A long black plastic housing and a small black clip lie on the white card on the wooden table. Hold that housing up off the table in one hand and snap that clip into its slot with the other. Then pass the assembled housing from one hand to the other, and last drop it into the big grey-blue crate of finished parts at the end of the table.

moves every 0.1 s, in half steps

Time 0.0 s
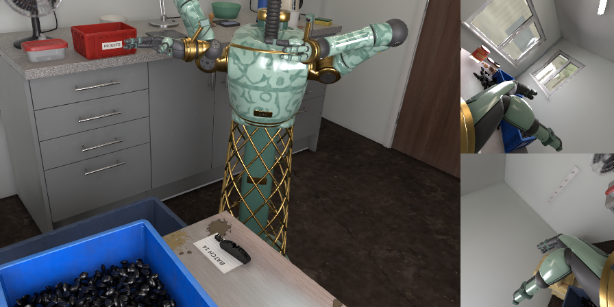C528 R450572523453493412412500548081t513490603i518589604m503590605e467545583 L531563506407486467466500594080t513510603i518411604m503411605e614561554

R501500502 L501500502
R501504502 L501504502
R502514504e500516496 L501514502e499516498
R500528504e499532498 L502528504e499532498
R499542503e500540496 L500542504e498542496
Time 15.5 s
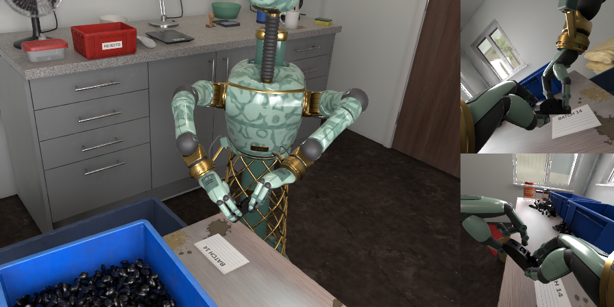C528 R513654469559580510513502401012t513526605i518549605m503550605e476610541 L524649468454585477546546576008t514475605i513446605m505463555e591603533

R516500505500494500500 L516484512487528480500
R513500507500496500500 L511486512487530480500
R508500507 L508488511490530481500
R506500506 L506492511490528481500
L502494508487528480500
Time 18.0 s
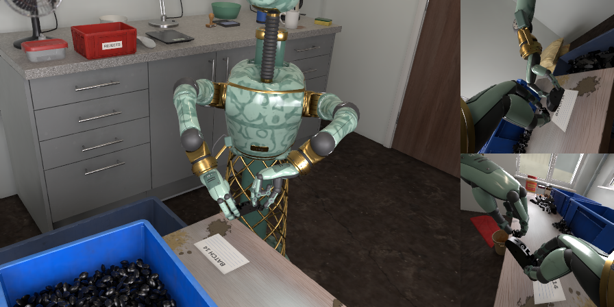C528 R511656472547588510514503401011t517527604i517551606m503549605e476604544 L528646467477594474594528519008t515475605i513446605m505463554e586611529

R473512505498508530500t499514496 L522498507
R473512501498508530500 L521498509
R472514499496508531500 L519498510
R473516496496508534500 L517498511
R475518495497508536500t498514495 L516498512
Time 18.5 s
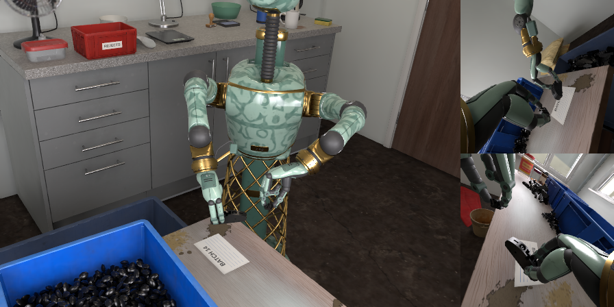C528 R502660470520598505505504400011t516526605i517550605m503549605e484600544 L533646468477594474594528519007t515475605i513446605m505463556e591610530

R477520494497510536500 L511500512
R478524493497510536500 L507500510
R482526492496510534500
R487526493497508529500
R493524495497506524500
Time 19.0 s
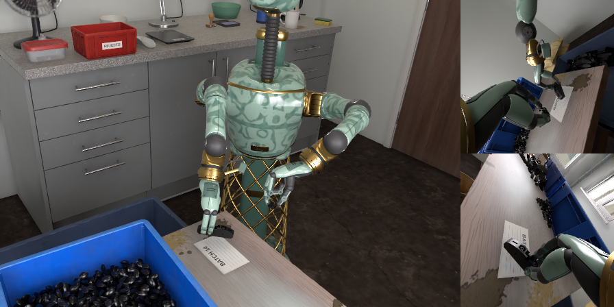C528 R496667467489599502495501400011t515526604i517550605m503550605e497604542 L535646469477594474594528519007t515475605i513446605m505463556e593610531

R497516499
R497506504500500504500
hold
Rt498514496m501496499
hold
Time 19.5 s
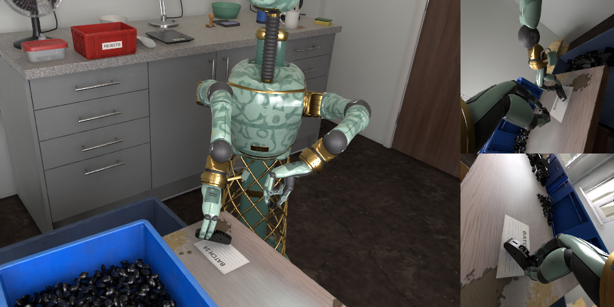C528 R496669466483598501494500400011t515526604i517550605m503550605e499607542 L535646469477594474594528519007t515475605i513446605m505463556e593610531

hold
R500506504494500492500
R499512503488498486500
R496514502488498486500
R497512504490498490500
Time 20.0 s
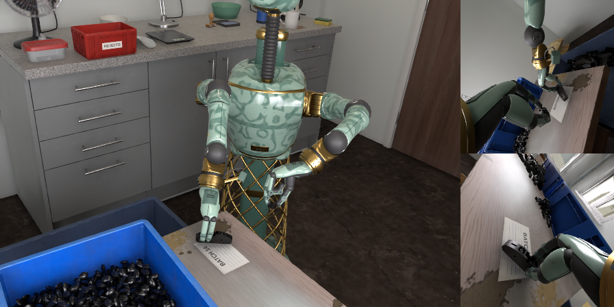C528 R496671466490599495495495400012t513526605i517549605m504551606e497605542 L535646469477594474594528519007t515475605i513446605m505463556e593610531

R498508505
R498504505
hold
hold
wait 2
R500502504t501511497i500494498m500496498
